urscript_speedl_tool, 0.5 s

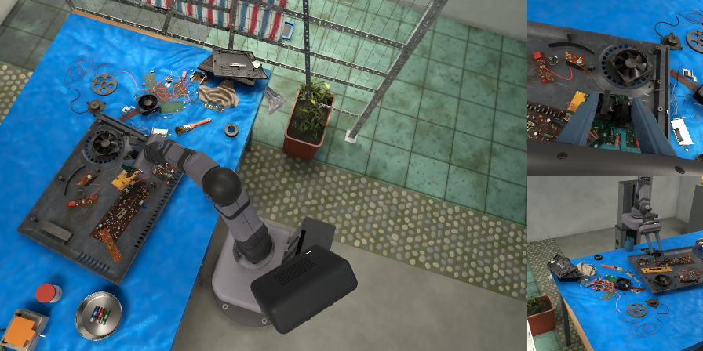R -375 1273 526, -62 74 24, 38 2 92, 51. Camera 2151, 7 94 34, 100 -7 0

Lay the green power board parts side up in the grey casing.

speedl(in_tool([0.104, -0.179, 0.064, -0.07, 0.13, -0.02]), a=5)
rq_move(174)
